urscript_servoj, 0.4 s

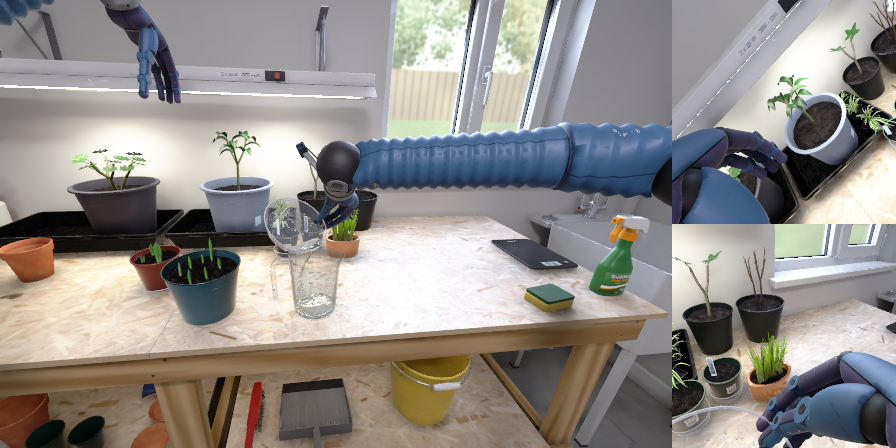R joints 128 35 -106 106 -117 75 -38, 837 -62 202, 46 44 -77, 63 -78 -7, 0, tips 14 38 143, 24 48 144, 6 48 144, -11 46 139. L joints 125 35 -73 71 78 -97 34, 849 268 478, 0 0 -100, -100 0 0, 116, tips 15 27 139, 23 -111 142, 6 -111 142, -10 -112 137. Torso joints 226. Camera 164 -11 445, 93 -13 -35, -13 -99 2
servoj([2.2267, 0.6040, -1.8582, 1.8516, -2.0414, 1.3146, -0.6575]) # right
rq_move(255) # right
set_thumb([0.014, 0.038, 0.143]) # right
set_index([0.024, 0.048, 0.144]) # right
set_middle([0.006, 0.048, 0.144]) # right
set_ring([-0.011, 0.046, 0.139]) # right
servoj([2.1827, 0.6065, -1.2655, 1.2313, 1.3529, -1.6958, 0.5859]) # left
rq_move(0) # left
set_thumb([0.015, 0.027, 0.139]) # left
set_index([0.023, -0.111, 0.142]) # left
set_middle([0.006, -0.111, 0.142]) # left
set_ring([-0.010, -0.112, 0.137]) # left
set_torso([0.226])

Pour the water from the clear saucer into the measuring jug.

servoj([2.2138, 0.6518, -1.8565, 1.9392, -2.1758, 1.3109, -0.4178]) # right
set_thumb([0.018, 0.075, 0.134]) # right
set_index([0.018, 0.025, 0.131]) # right
set_middle([0.005, 0.035, 0.136]) # right
set_ring([-0.010, 0.039, 0.135]) # right
